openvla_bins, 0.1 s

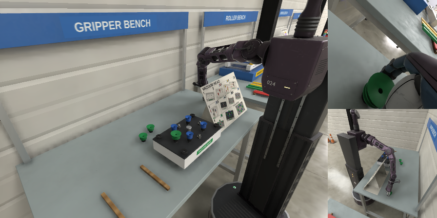R 352 -92 1436, 3 88 47, 75 -33 58, 53, tips 13 6 105, 20 72 106, 5 71 106, -8 33 55, -18 33 50. Base. Camera 635, -3 -88 -47

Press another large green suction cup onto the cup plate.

128 128 128 128 128 128 143 128 129 128 128 128 128 128 127 128 128 128 128 128 128 128 128 128 128
